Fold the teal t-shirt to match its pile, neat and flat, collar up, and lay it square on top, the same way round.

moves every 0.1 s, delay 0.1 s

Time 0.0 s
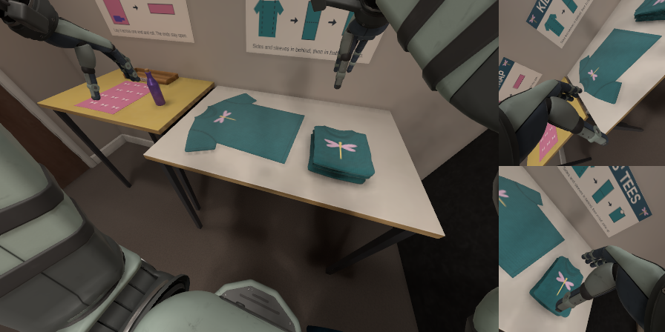C548 R548534350500600499536501593081t513490603i518589604m503590605r489590602e541513259 L426537346500600500464500407080t513510603i518411604m503411605r489410602e449502273 E521548

R501500498 L501499498
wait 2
Re501496500 L500500499e503496503
Re502492499 Le505493503
Re503489498 Le507492504
Re504489498 Le507491504
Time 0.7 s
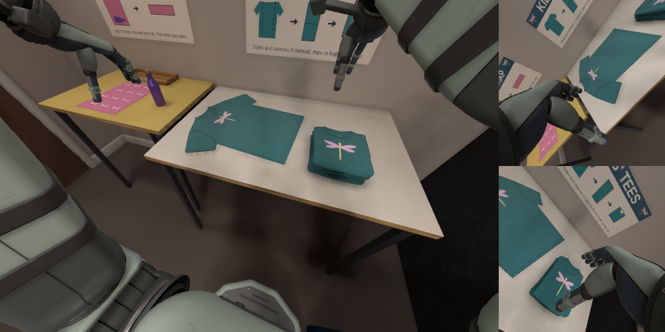C548 R548536350500600499536501593081t513490603i518589604m503590605r489590602e542512258 L426539346500600500464500407080t513510603i518411604m503411605r489410602e450502273 E521548

R500500499e504487498 Le507490504
R500500499e505485498 Le508488505
Re506483498 Le509487506
Re507482498 Le509486506
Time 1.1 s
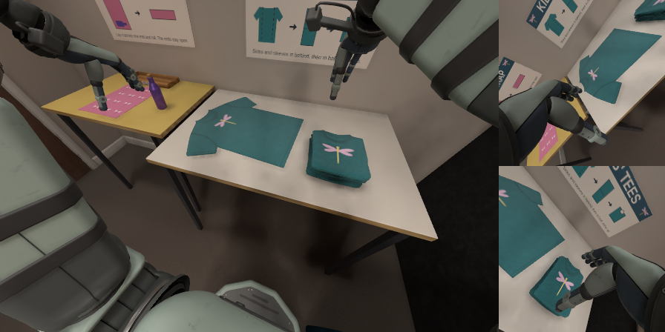C548 R548541350500600499536501593081t513490603i518589604m503590605r489590602e543511257 L426544346500600500464500407080t513510603i518411604m503411605r489410602e453502274 E521548

Re507481499 Le509485507
Re508481500 Le509484507
Re508480500 Le508483508
Re508479501 L501499499e508483509
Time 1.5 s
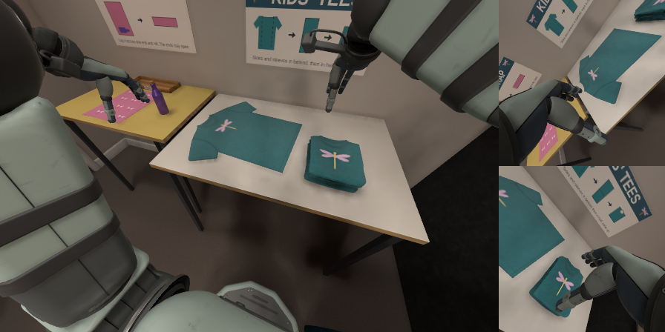C548 R548549350500600499536501593081t513490603i518589604m503590605r489590602e546510256 L426551346500600500464500407080t513510603i518411604m503411605r489410602e456503277 E521548

R501500499e508479501 Le507482509
Re507479502 Le507482509
Re507480503 Le506483510
Re507481503 Le505483510
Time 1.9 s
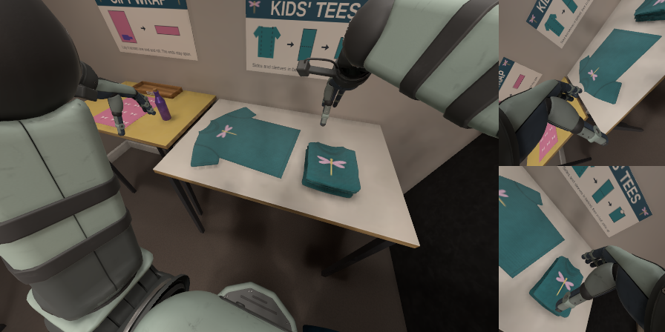C548 R548558350500600499536501593081t513490603i518589604m503590605r489590602e549510256 L426560346500600500464500407080t513510603i518411604m503411605r489410602e459504280 E521548

Re506481504 Le504483509
Re506482504 Le503483510
Re506482505 L501499499501500500500e503484510
Re505483505 Le502484511
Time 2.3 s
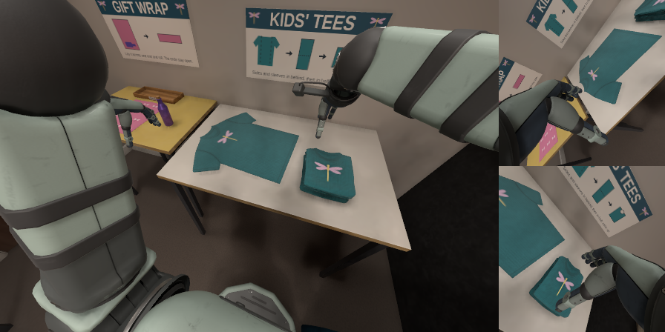C548 R548567350500600499536501593081t513490603i518589604m503590605r489590602e552511257 L426570346500600500464500407080t513510603i518411604m503411605r489410602e461506284 E521548

Re505483506 Le501484511
Re505483506 L501499498e501484511
Re504484507 Le500484511
Re504484507 Le499485511
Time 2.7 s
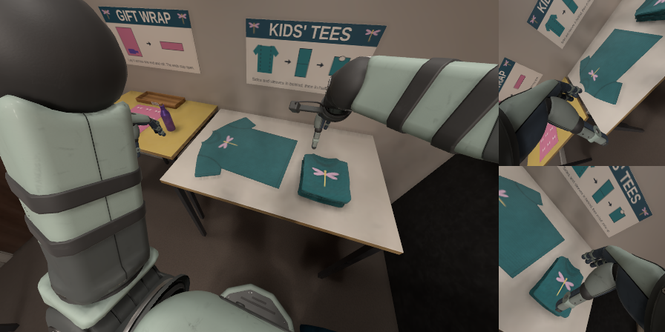C548 R548577350501600499536501593081t513490603i518589604m503590605r489590602e554512259 L426579346500600500464500407080t513510603i518411604m503411605r489410602e461508288 E521548

Re503485507 Le499485512
R500499499e503487507 Le499487511
Re502489506 L501498499e499489509
Re502491505 Le499491507
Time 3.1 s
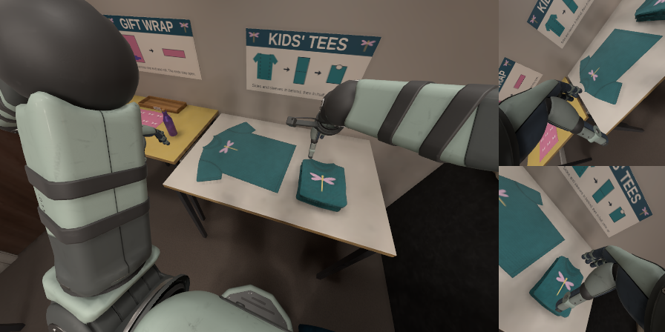C548 R548585350501600499536501593081t513490603i518589604m503590605r489590602e556514262 L426588346500600500464500407080t513510603i518411604m503411605r489410602e461510293 E521548

R501499498e502493504 Le499493506
R501498498e501494504 Le499494506
Re501495503
hold
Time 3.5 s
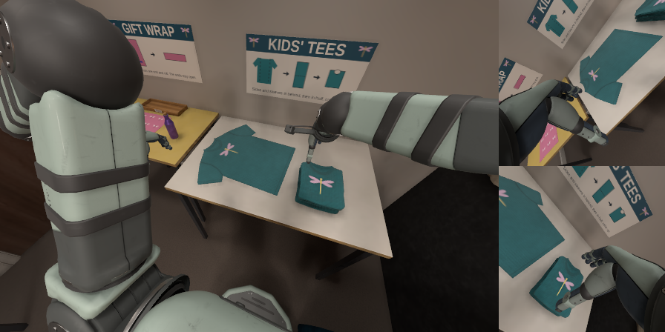C548 R548590350501600499536501593081t513490603i518589604m503590605r489590602e556516263 L426593346500600500464500407080t513510603i518411604m503411605r489410602e460512295 E521548

R501499499500500501500e500498502 Le500498503
Re500499502
R501499498
hold
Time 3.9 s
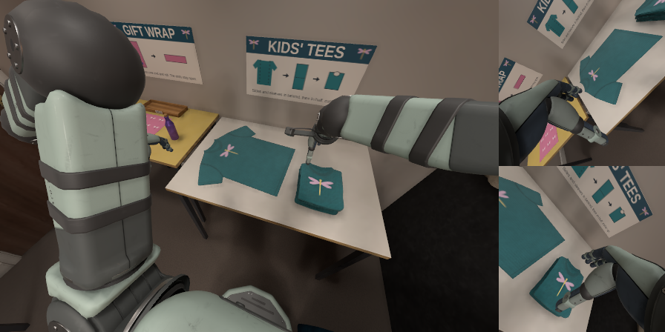C548 R548592350500600499536501593081t513490603i518589604m503590605r489590602e556516264 L426595346500600500464500407080t513510603i518411604m503411605r489410602e460512296 E521548

hold
hold
B501503500
B504510499
B508520498
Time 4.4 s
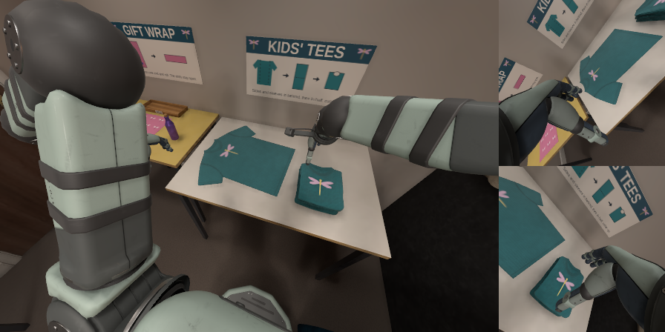C548 R548592350500600499536501593081t513490603i518589604m503590605r489590602e556516264 L426594346500600500464500407080t513510603i518411604m503411605r489410602e459512296 E521548

B511529497
B514537496
B517544496
B520551495
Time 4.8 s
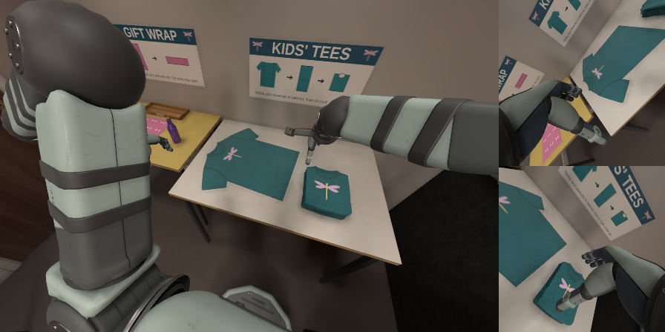C548 R548592351500600499536501593081t513490603i518589604m503590605r489590602e555516264 L426594346500600500464500407080t513510603i518411604m503411605r489410602e459513297 E521548

B521555495
B522557495
B523559494
B523560494
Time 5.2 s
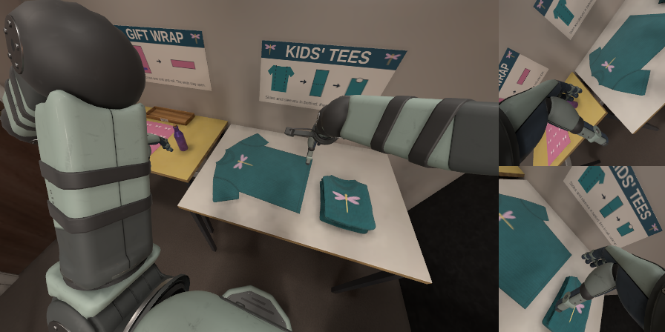C548 R548592350500600499536501593081t513490603i518589604m503590605r489590602e556516264 L426594346500600500464500407080t513510603i518411604m503411605r489410602e459512296 E521548

B522558494
B521555495
B520550495
B518545496
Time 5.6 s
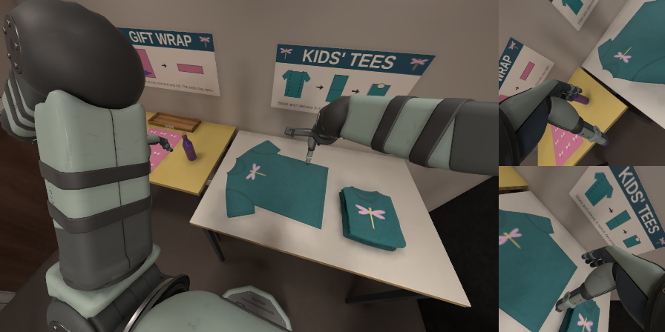C548 R548592350500600498536501593081t513490603i518589604m503590605r489590602e557516263 L427595346500600500464500407080t513510603i518411604m503411605r489410602e460512295 E521548

B515539496
B511531497
B508521498
B505512499
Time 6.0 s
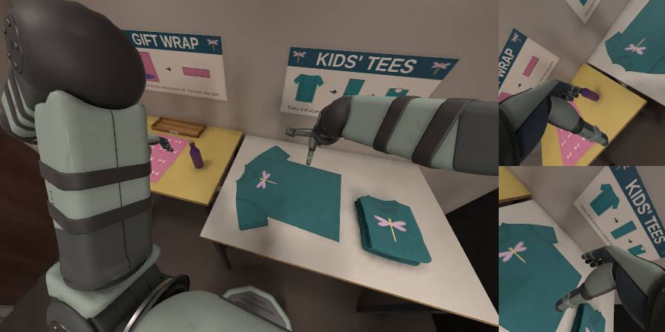C548 R549592349500600498536502593081t513490603i518589604m503590605r489590602e557516262 L427595345500600500464500407080t513510603i518411604m503411605r489410602e461512295 E521548

hold
hold
hold
hold
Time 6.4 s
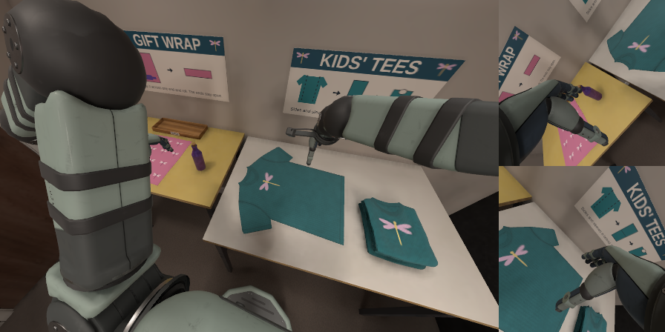C548 R549592350500600499536501593081t513490603i518589604m503590605r489590602e557516263 L427594345500600500464500407080t513510603i518411604m503411605r489410602e461512295 E521548

hold
hold
hold
hold
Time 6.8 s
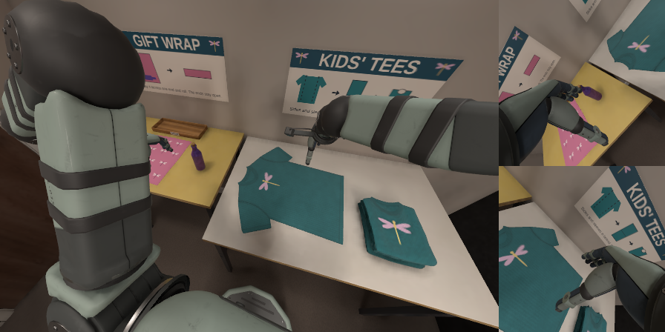C548 R548592350500600499536501593081t513490603i518589604m503590605r489590602e556516263 L426594346500600500464500407080t513510603i518411604m503411605r489410602e460512296 E521548

hold
R501499498
E494502
E474510
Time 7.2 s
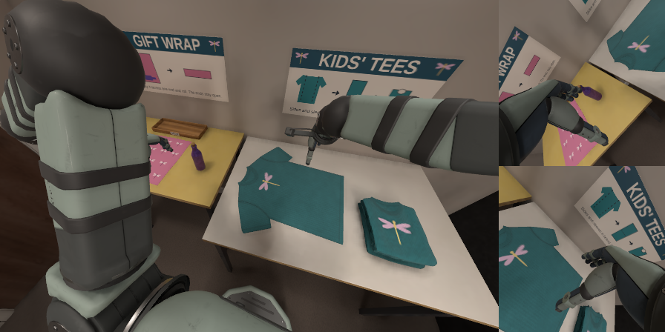C548 R548592350500600499536501593081t513490603i518589604m503590605r489590602e556516264 L426594346500600500464500407080t513510603i518411604m503411605r489410602e460512296 E521548

E446520
E425528
E424529
E446521
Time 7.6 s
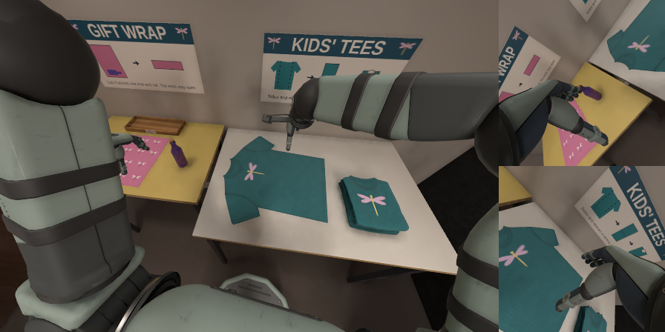C552 R526591358500600499519501598081t513490603i518589604m503590605r489590602e550515274 L408593332500600500481500402080t513510603i518411604m503411605r489410602e449511289 E511552

hold
hold
hold
hold
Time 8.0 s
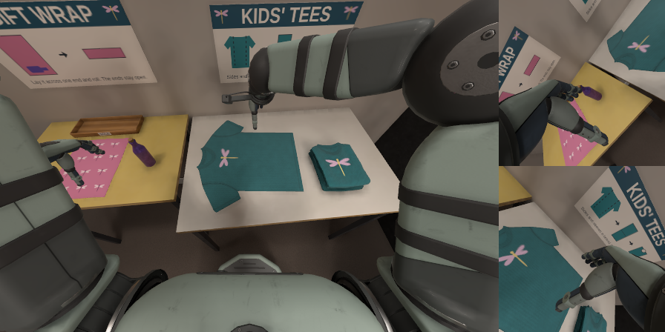C556 R503590362500600499500501600081t513490603i518589604m503590605r489590602e542514284 L391592315500600500500500400080t513510603i518411604m503411605r489410602e440510280 E500556

hold
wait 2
L501501499
L501505501499500500500
L502511504498500500500e497503504
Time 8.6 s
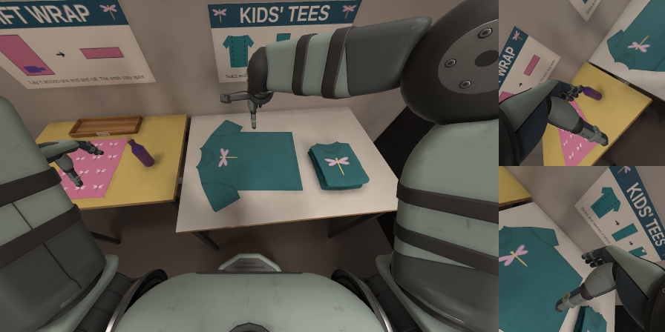C556 R503590362500600499500501600081t513490603i518589604m503590605r489590602e541514284 L391593315500600500500500400080t513510603i518411604m503411605r489410602e440510280 E500556

L503517506497500499500e495504505
L503523508496500499500e494506508
L505528510495500500500e493508510
L507533512495500500500e492509511
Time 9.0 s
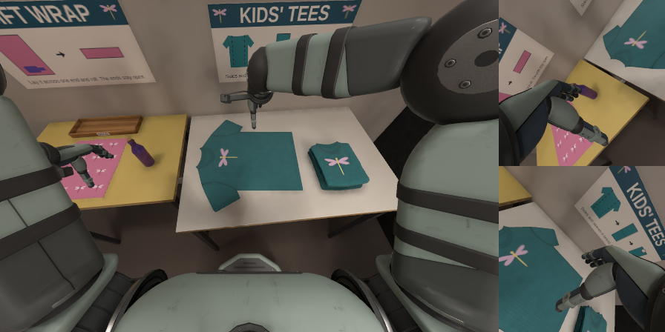C556 R503590362500600499500501600081t513490603i518589604m503590605r489590602e542514284 L392601318501600495500495400080t513510603i518411604m503411605r489410602e437512283 E500556

L510537514495500500500e490511512
L514540515494501500500e490513513
L518542516495501500500e490514513
L521543517496501501500e489515513
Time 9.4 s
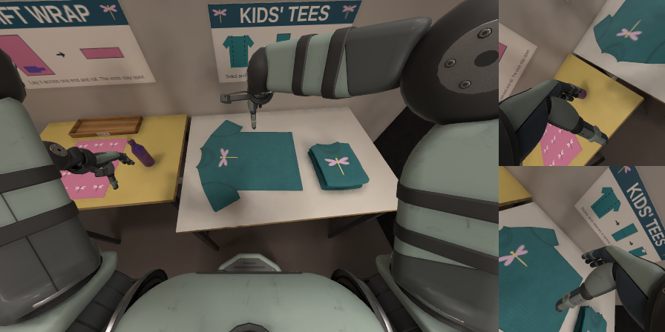C556 R503590362500600499500501600081t513490603i518589604m503590605r489590602e542514284 L395616323502599487499487401080t513510603i518411604m503411605r489410602e433516287 E500556

L525542517497502501500e489516513
L529539518498502501500e489516512
L533536518500502501500e489517512
L535531519501502501500e489517511
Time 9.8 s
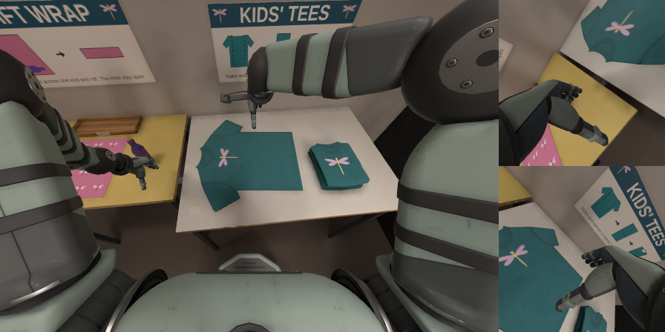C556 R503590362500600499500501600081t513490603i518589604m503590605r489590602e542514284 L407636332500598482497482402080t513510603i518411604m503411605r489410602e428523292 E500556

L537526519502501501500e490517510
L538521519503501501500e490517509
L537515518504501501500e490516508
L535509518505500500500e491515507
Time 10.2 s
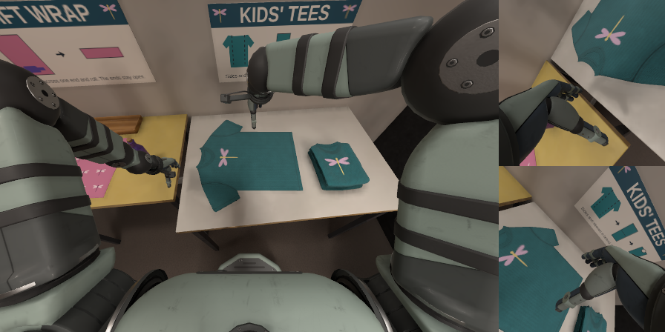C556 R503590362500600499500501600081t513490603i518589604m503590605r489590602e542514284 L423647341499599485496485401080t513510603i518411604m503411605r489410602e424530296 E500556

L533504518505499500500e492514506
L530500516505499500500e492513505
L526497514506499500500e493512504
L522495513505499499500e494510503
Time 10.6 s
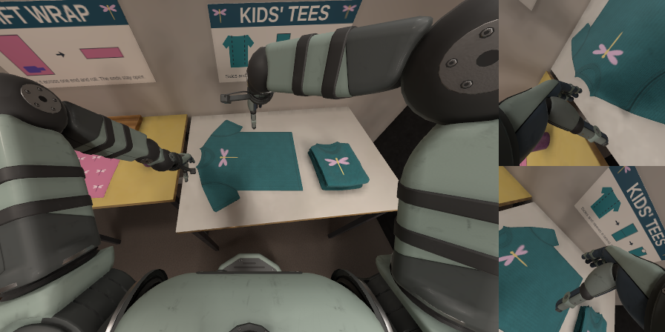C556 R503590362500600499500501600081t513490603i518589604m503590605r489590602e541514284 L434649348499600492497492400080t513510603i518411604m503411605r489410602e420536298 E500556

L518494511504498499500e495509503
L514494509504498500500e496507502
L510495506503499500500e498506502
L506496503e499503501
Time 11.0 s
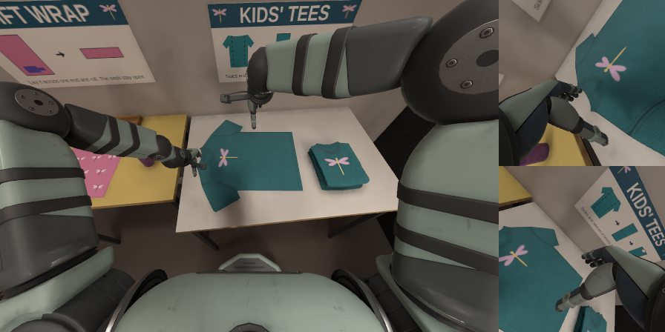C556 R503590362500600499500501600081t513490603i518589604m503590605r489590602e541514284 L443647354500600499500499400080t513510603i518411604m503411605r489410602e417539299 E500556

L503497501501500500500e499502501
hold
hold
hold
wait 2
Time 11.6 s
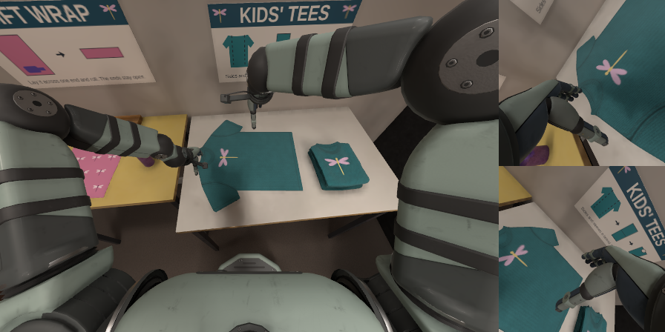C556 R503590362500600499500501600081t513490603i518589604m503590605r489590602e541514284 L444646355500600500500500400080t513510603i518411604m503411605r489410602e417540299 E500556

L502498498
hold
L501499498
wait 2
R508505497r500499500 L501500499t500499500r500501500
